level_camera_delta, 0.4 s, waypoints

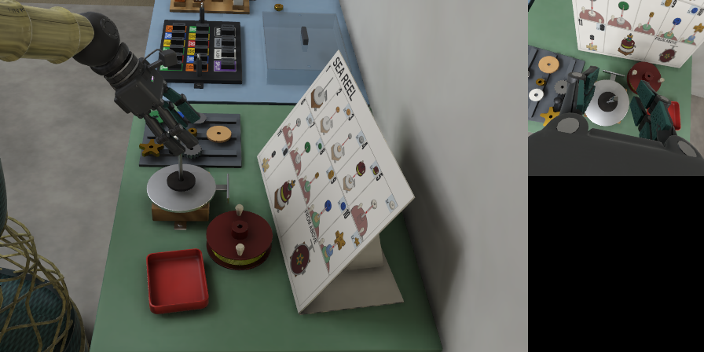R -108 698 895, 61 79 2, 3 0 -100, 64. Camera 881, 4 67 74, 100 -6 0

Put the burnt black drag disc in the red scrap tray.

R499600499500500500500
